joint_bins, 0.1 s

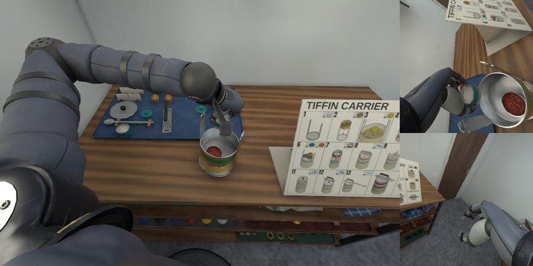R joints -43 48 113 129 86 -101 21, 208 -550 323, 35 -1 -94, 80 -52 30, 26, tips 15 26 124, 24 67 125, 6 67 125, -10 40 66, -21 39 59. L joints 99 55 -96 130 56 -71 41, 491 169 170, 21 27 -94, -82 58 -1, 31, tips 15 -15 124, 15 -77 126, 6 -45 63, -10 -42 56, -22 -42 51. Torso joints 624. Head 30 49. Camera 118 39 543, 57 33 -75, 50 -87 0

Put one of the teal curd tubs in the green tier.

128 128 127 128 128 128 128 69 128 128 128 128 128 128 128 128 128 128 128 128 128 128 128 126 130 127 133 125 127 131 42 128 128 128 128 128 128 128 128 128 128 128 128 128 128 128 128 128 128
